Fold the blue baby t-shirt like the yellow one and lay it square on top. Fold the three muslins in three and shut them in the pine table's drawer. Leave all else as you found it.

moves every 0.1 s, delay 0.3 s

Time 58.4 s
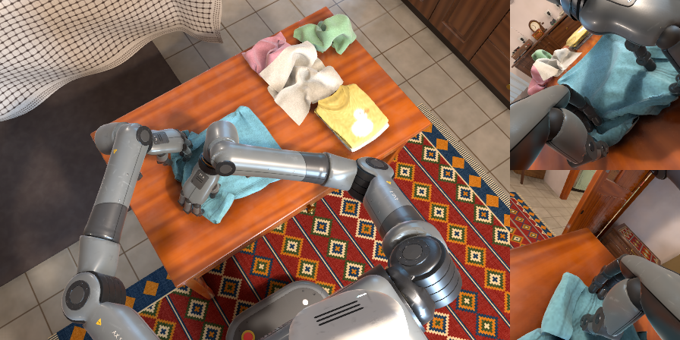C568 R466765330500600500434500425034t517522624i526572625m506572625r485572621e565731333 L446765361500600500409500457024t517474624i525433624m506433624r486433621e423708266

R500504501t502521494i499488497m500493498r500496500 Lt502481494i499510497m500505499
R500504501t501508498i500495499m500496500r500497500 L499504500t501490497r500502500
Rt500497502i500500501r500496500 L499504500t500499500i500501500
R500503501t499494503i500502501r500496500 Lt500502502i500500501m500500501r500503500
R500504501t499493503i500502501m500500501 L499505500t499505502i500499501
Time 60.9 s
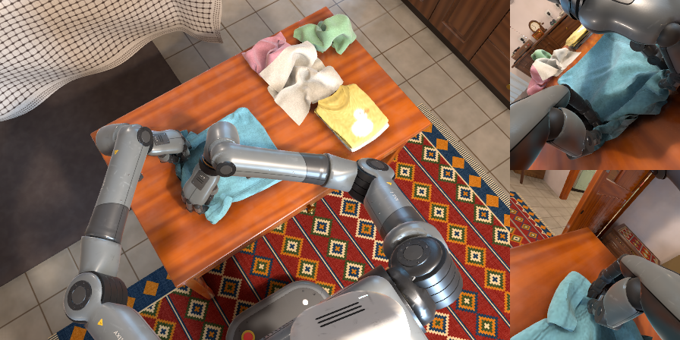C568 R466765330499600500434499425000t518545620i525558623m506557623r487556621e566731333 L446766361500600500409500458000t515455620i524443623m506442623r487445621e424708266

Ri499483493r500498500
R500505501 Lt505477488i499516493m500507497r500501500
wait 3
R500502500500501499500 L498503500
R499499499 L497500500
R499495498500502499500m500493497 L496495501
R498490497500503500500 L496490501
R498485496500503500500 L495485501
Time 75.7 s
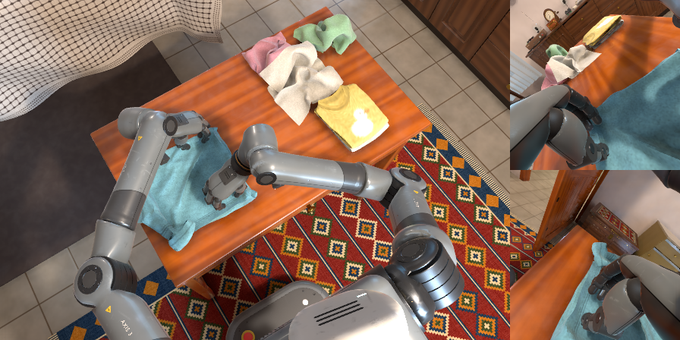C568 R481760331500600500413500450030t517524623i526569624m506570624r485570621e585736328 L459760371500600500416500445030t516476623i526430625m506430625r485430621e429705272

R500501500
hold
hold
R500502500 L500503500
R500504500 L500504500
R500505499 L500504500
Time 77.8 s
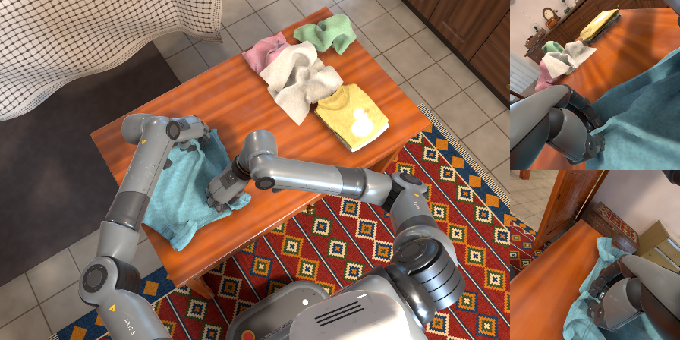C568 R481765330499600500413499450002t518543619i525560622m506563622r486563621e586738326 L459766371501600501416501445010t518463621i525439623m506435623r486437621e430707273

Rt500495502i500502501m500500501 Lr500502500
Rt500496502 Lr500502500
Rt500495501i500503501m500501501r500501500 Lt500504501i500498501r500499500
Rt500493501i500505501m500502501r500504500 Lt499505501i500496501m500499501r500496500
Rt499492502i501506502m500503501r499506500 Lt499506501i500495501m500498501r499494500
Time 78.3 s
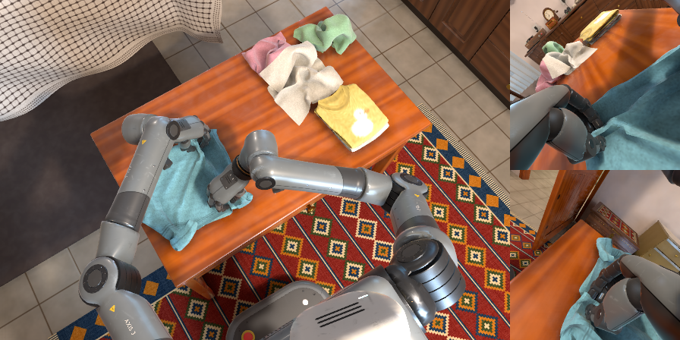C568 R481765330499600500413499450008t517537622i525560623m506563623r486559621e586738326 L459766371501600501416501445012t517466623i525439624m506436624r486440621e430707273

R500505501t499493502m500503501 Lt499506501
R500505501t499493501i501506501m500504501r500503500 Lt500506501i500496501
Rt500498501i500502501m500501501r500498500 Lt500502500m500499500r500502500
Rt500498501m500499501r500499500 Lt500499500i500498500r500502500
R501505501t500503500i500499500m500499500r500495500 Lt500494499i500501500m500501500r500505500
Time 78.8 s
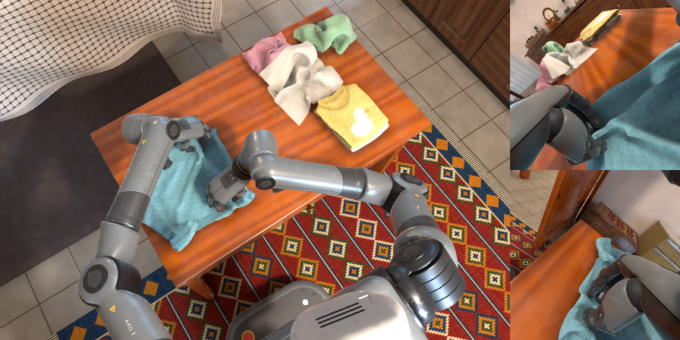C568 R481765330499600500413499450016t517531623i525563624m506564624r486565621e586737326 L459765371500600501416501445017t517470623i525437624m506435624r486435621e430707273

Rt501511497i500495498m500497499r500495500 Lt501489497i500505499m500503499
Rt501512497i500494498m500497499r500495500 Lt502483495i499509498m500505499r500503500
R500504501t501506499i500497500m500498500 Lr500502500
R500504501t500502499i500499500 Lt501490497i500506498m500504499
Rt501508497i500495499m500497499r500499500 Lt501489496i499507498m500504499r500502500
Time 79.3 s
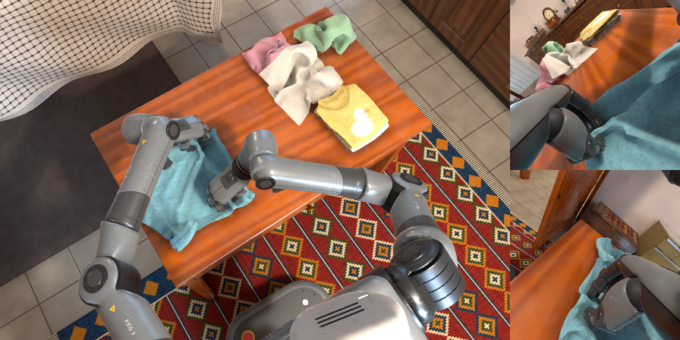C568 R481765330499600500413500450010t517536622i525560623m506563624r486560621e586737326 L459766371501600501416501445008t517463621i525439624m506437624r486439621e430707273

Rr500498500 Lt501491497r500502500
R500505501t500505499i500497500m500498500 Lt500493498i500506499
Rt500502500i500498500 Lt500496499i500504499m500503500r500502500
Rt500500501i500499500m500500501 Lt500499500i500503499m500502500
R501505502t500502500i500499500m500499500r500499500 L499506500t500498500r500502500
Rt501505498i500497499m500498499r500498500 Lt500495498i500505499m500503499
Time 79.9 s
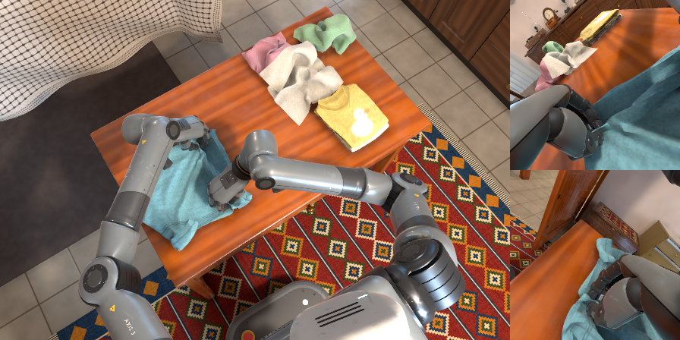C568 R481765330499600500413499450001t517541621i524557623m506559623r487557621e586738326 L459766371501600501416501445001t518458621i525441624m506440623r486442621e430707273

Rt501508497i500495498m500497499 Lt501491496i499506498m500504499
Rt502516493i499490496m500495498 Lt502481491i499512495m500507497
Rt503523489i499486494m500493497 Lt503476488i499515494m500508497
Rt503524488i499485494 Lm500508497
hold
Rt504524488i499484494m500494498 Lt503476488i499516494m500509497r500501500
Rr500499500
Ri499483493m500493497 Lt503475488
Rt504525487m500493497r500498500 Li499516493m500509496r500501500
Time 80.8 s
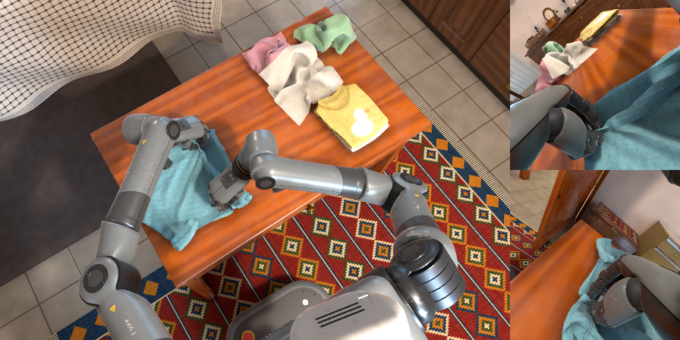C568 R481765330499600500413499450000t517543621i524557624m506556623r487555621e586738326 L459766371501600501416501445000t518458621i524442624m506441624r487445621e430707273

Lm500510496
Lt503475487i499517493r500501500
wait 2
R501503501501500498500 L499503500499501500500t503474487
R502500502501500497500 L499500501500501499500
R504495503502500496500 L500495503501500497500
R506489503503500495500 L502489504502500496500r500501500
R507484502503499494500i499482493 L504483505504500495500m500510496
R509481503504499492500 L505481506505500493500i499518493
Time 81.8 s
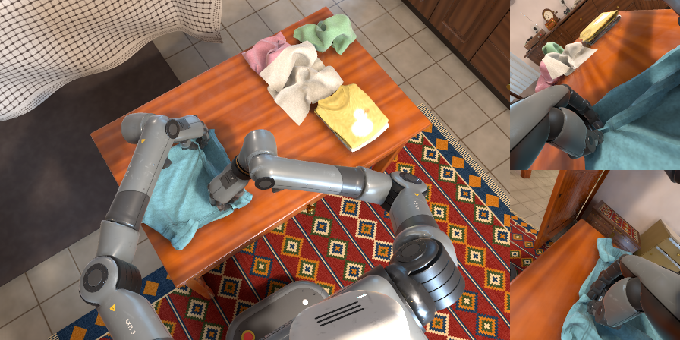C568 R482765331501600501413501450000t517543621i524557624m506556623r487553621e585737327 L459765371501600501416502446000t518457621i524442624m506441624r487446621e430707273

R510481505505500490500m500493497 L506482507505500492500
R511482506506500490500t505525487 L508482508506500491500
R511482506506500490500r500499500 L510482508507500490500t504474487i498519492m500510496r500501500
R512482506506500489500 L511483507508500490500
R512483506507500488500 L512484508509499490500
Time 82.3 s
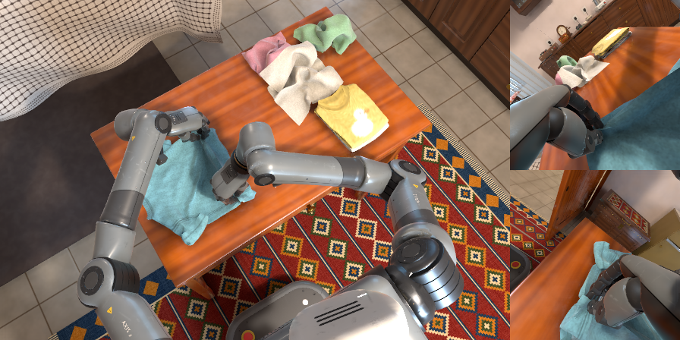C568 R487756333515599508415517450000t516544621i524556624m506556623r487553621e583731332 L462756375513599508417515446000t517457621i524442624m506443624r487447621e429707272

R512485506507500488500e493477514 L512486508509499490500m500510495
R511488506506500490500m500492497e497473515 L511489507508499491500
R509491505504500492500e499474513 L510492506507499493500
R507494503503500494500e499478510 L508494504505499495500
R504496503502500496500i499482492e499483507 L505497503504500496500
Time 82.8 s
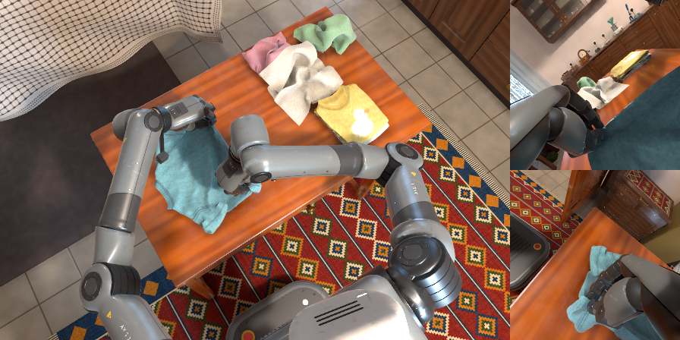C568 R494746337535592520421540454000t516544621i524556624m506556623r487552621e579721339 L468746379531592522422538450000t517456621i525442625m506443625r487448621e430710271

R502498501501500498500e499492503 L502499502
Re499496501
L500501500
hold
hold
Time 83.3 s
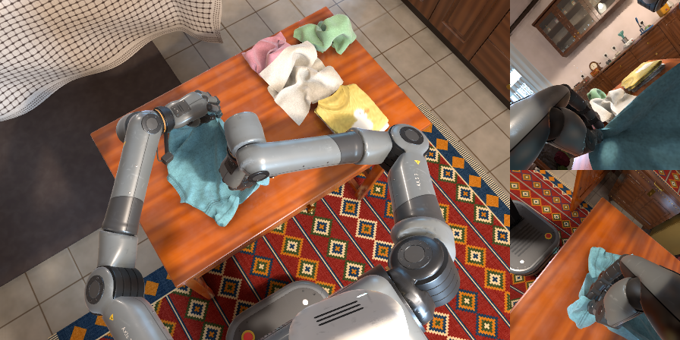C568 R498742339544586525425550456000t516544621i524556624m506555623r487552621e579712344 L472742382539587531427549453000t517456621i525442625m506443625r487448621e431714270

hold
hold
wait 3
R502501501499500501500 L502501501
R504501502498500503500 L504501502500499501500
R507500504497500506500 L507500504499499503500
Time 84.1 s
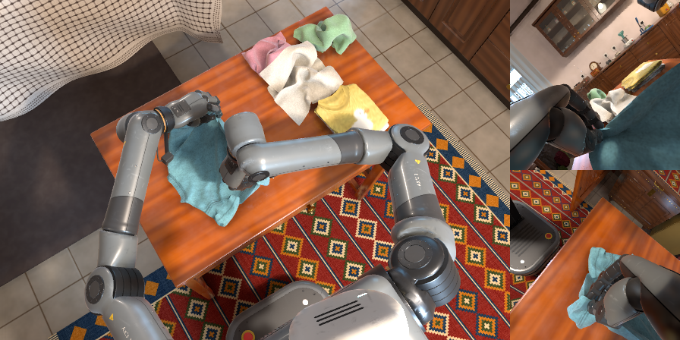C568 R498742339544586525425550456000t516544621i524556624m506555623r487552621e579711344 L472742382539587531427549453000t517456621i525442625m506443625r487448621e431713270

R510500505496500508500 L509499505499499504500
R512500506495500510500 L511499506499498505500
R514500508493500511500 L514500507499498505500e501489508
R516500509492500512500 L515499508499498505500
R517500509492500513500 L515499509498498506500
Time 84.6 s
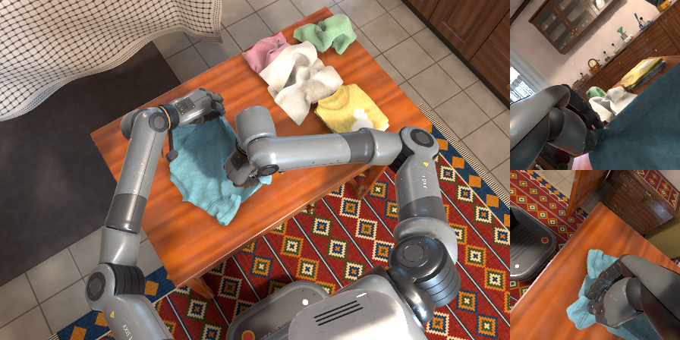C568 R500742340536591521422542454000t516544621i524556624m506555623r487552621e586712342 L475742383535589530426546452000t517456621i525442625m506443625r487448621e431712272

R517500509493500513500 L515499509498499506500
R516500509493501513500 L515499508499499506500
R515501509492501513500 L514500508499498506500
R514501508492500512500 L514499508499498506500
R513501507494500510500 L512499507499498505500
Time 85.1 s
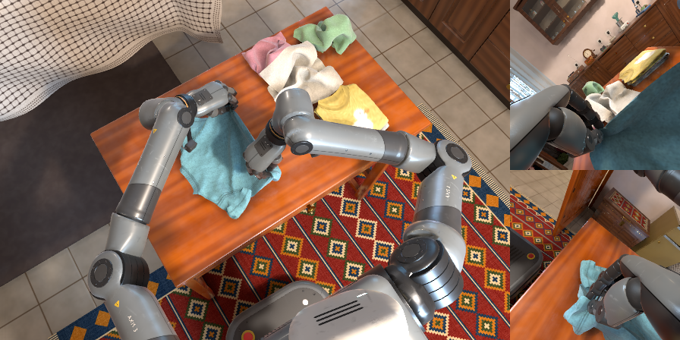C568 R508741345513599508415516450000t516544621i524556624m506555623r487552621e603715335 L482742388525593528423536448000t517456621i525442625m506443625r487448621e434707277

R510501505495500508500 L510500505499499504500
R507501504496500506500 L506500504
R505501503497500504500 L504501503500500502500t504474486
hold
hold
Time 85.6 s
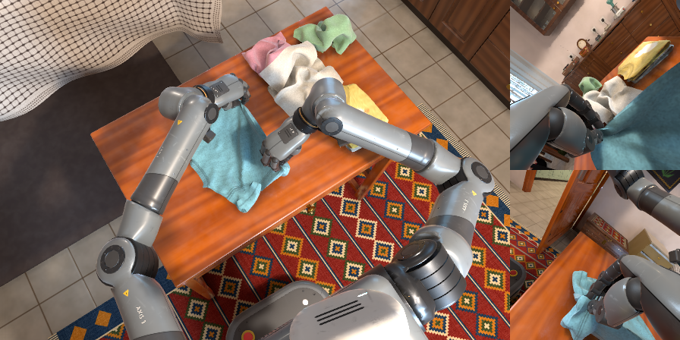C568 R514741348492600496414491451000t516544621i524556624m506556623r487552621e614719327 L489741391515595527421527445000t517456621i525442625m506443625r487448621e439703281

hold
hold
hold
hold
hold
